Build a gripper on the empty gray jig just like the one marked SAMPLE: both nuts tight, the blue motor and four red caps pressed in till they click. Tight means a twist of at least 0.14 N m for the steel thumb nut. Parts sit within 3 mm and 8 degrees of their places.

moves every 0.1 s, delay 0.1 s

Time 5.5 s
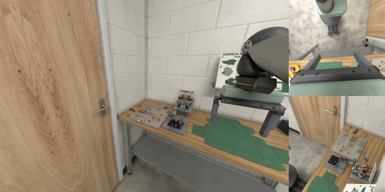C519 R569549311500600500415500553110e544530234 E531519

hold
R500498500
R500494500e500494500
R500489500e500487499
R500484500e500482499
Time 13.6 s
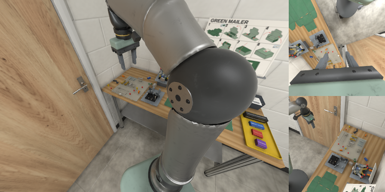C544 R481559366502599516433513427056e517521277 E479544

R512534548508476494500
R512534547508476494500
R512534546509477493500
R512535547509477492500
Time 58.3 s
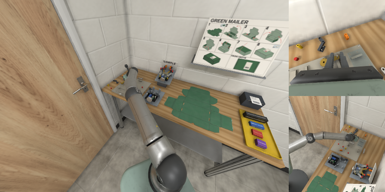C544 R445649472449568552571500570019e483598352 E479544

hold
hold
hold
R499500500500501500481
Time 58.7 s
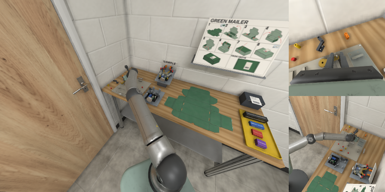C544 R445650472449568552571500570019e483599352 E479544

hold
hold
hold
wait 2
R501492500
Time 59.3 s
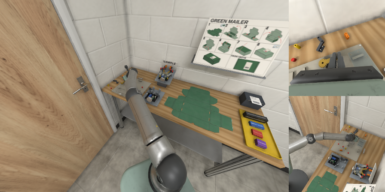C544 R445650472449568553572500569005e482598352 E479544

R504484498500499500500
R516477490499497500500e497478493
R528476481499494499500
R538480475499493499500
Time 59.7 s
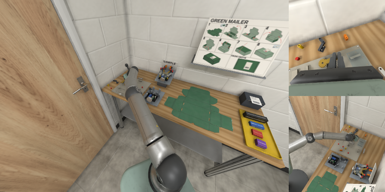C544 R450643469448569551570500572005e482589349 E479544

R543489471499492499500
R546494469499491499500
R547496469499491500500e512474494
R547497469499491500500e514479496
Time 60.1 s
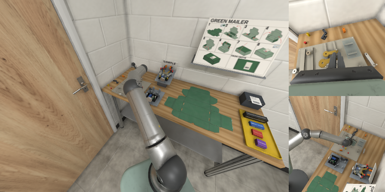C544 R469638456443569544561499579005e485574344 E479544

R547497469499490500500e517481497
R547496469499490500500e519483498
R547496470500491500500e520485499
R547497470500491500500e522487500
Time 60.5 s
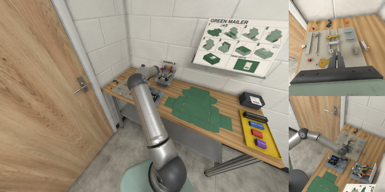C544 R489637443437569536549500587005e492566343 E479544

R547496469500491501500e523489501
R546497470500491501500e523492502
R542498473500492501500e522495503
R530502481499494500500
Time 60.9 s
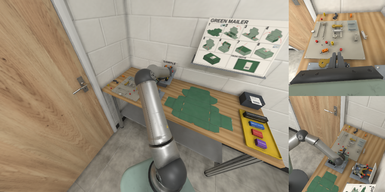C544 R509635429433568528538499592005e502562343 E479544

R517505489500496500500
R507506496
R503503499
R500501500
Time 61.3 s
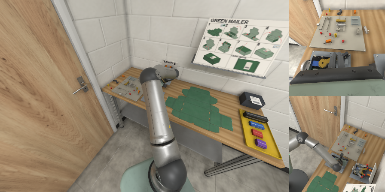C544 R515637425431568525534499594005e505562344 E479544

hold
hold
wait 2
R500502500
R499504500
